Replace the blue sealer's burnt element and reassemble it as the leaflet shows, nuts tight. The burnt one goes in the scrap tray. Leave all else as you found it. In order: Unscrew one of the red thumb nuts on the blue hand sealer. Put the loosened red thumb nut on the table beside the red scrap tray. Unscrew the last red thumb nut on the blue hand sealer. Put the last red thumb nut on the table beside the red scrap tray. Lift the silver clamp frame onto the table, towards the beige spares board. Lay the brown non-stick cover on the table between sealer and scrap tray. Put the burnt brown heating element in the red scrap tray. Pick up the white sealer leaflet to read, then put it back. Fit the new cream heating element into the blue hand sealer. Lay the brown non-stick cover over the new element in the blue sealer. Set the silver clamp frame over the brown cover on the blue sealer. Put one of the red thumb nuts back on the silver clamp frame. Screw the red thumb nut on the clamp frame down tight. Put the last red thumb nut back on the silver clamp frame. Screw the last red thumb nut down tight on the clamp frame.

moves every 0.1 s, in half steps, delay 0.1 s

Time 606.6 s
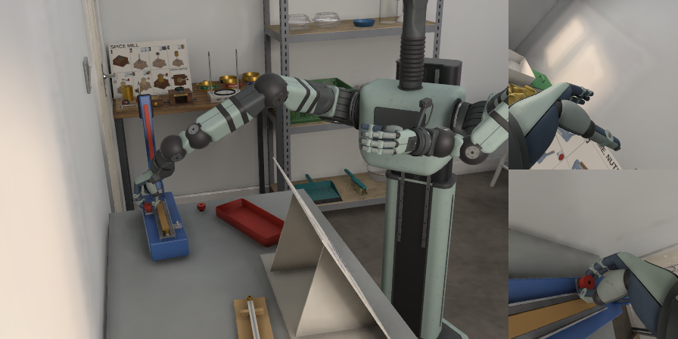C522 R420667610499600501412499547022t513521604i520556605m505555605r491534555e506593624 L555600548403483518517510598081t513510603i518411604m503411605r489410602e655573556

R500498502500420500500t501520493r500500498
R500496502498412500500t501521493i499490497m500491497r500500498
R500496500498410500500r500500498e475484541
R500496500500412498500r500500498
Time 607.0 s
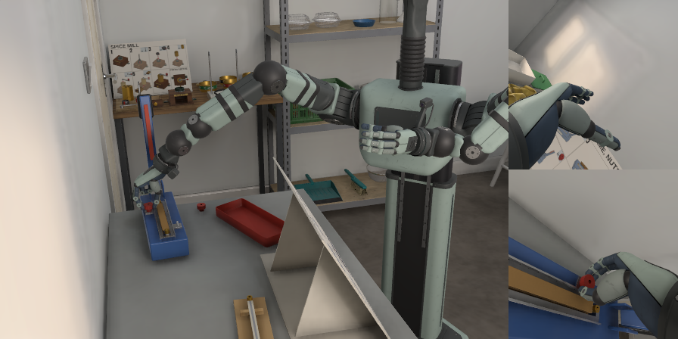C522 R420667610499600501400499497018t514523604i520555605m505554604r491534552e506585630 L555600548403483518517510598081t513510603i518411604m503411605r489410602e655573556

R500496500500412498500r500501498
R501498498498406500500
R501498498498408500500r500501498
R502496500498438500500
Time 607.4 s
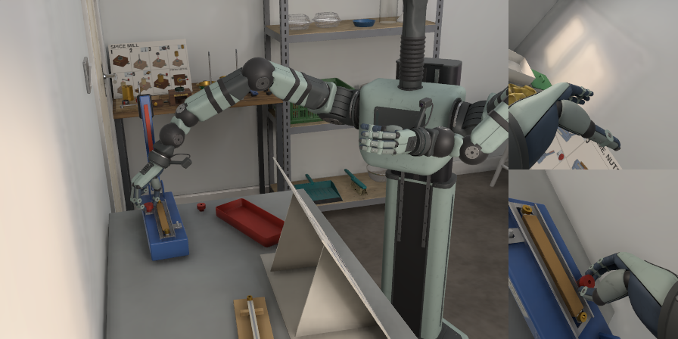C522 R419667610499600501422500437018t514523604i520554605m506553604r491535549e497587641 L555600548403483518517510598081t513510603i518411604m503411605r489410602e655573556

hold
Rt499521493m499492497r500501499
hold
Rt499516495i499493498m500494498
